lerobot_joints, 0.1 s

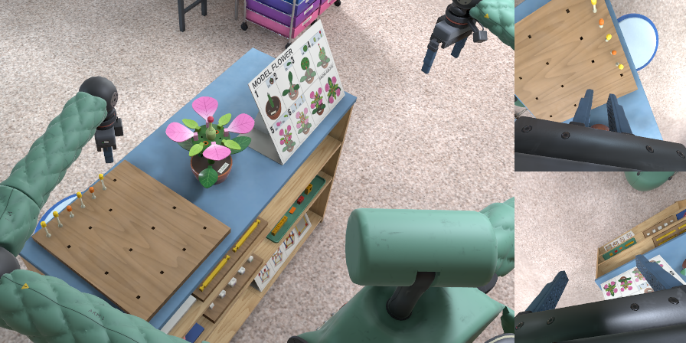R joints 38 102 -12 112 -71 110 -160, 494 -650 429, 0 0 -100, 0 100 0, 110. L joints 103 36 -100 90 98 -89 -59, 864 165 226, 2 4 -100, 93 -37 0, 24. Torso joints 616. Camera -77 450 1293, 48 -42 -77, -60 -80 5
{"right_j1.pos": 37.8, "right_j2.pos": 102.0, "right_j3.pos": -12.2, "right_j4.pos": 111.8, "right_j5.pos": -70.5, "right_j6.pos": 109.7, "right_j7.pos": -160.0, "right_grip.pos": 100, "left_j1.pos": 103.3, "left_j2.pos": 36.3, "left_j3.pos": -100.4, "left_j4.pos": 89.9, "left_j5.pos": 97.9, "left_j6.pos": -88.5, "left_j7.pos": -59.1, "left_grip.pos": 22, "t1.pos": 615.7}

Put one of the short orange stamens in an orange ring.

{"right_j1.pos": 38.0, "right_j2.pos": 102.2, "right_j3.pos": -12.8, "right_j4.pos": 111.9, "right_j5.pos": -70.6, "right_j6.pos": 109.5, "right_j7.pos": -160.1, "right_grip.pos": 100, "left_j1.pos": 101.2, "left_j2.pos": 40.2, "left_j3.pos": -100.5, "left_j4.pos": 88.8, "left_j5.pos": 97.3, "left_j6.pos": -87.0, "left_j7.pos": -64.0, "left_grip.pos": 22, "t1.pos": 617.8}
